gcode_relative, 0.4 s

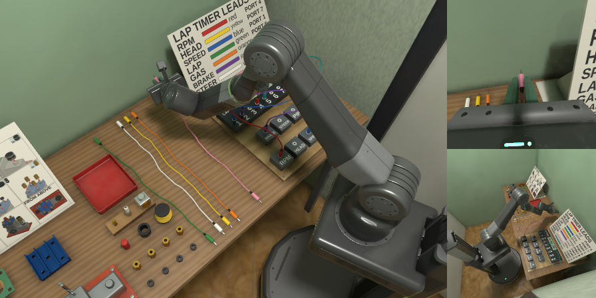R 812 -123 145, 72 -50 -48, -51 -85 13, 11. Base. Camera 235 557 1042, 24 -50 -83, -89 -45 1

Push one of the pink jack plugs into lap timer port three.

G91 G1 X-58.3 Y-6.3 Z56.4 A-6.1 B9.1 C-15.0 S0.2
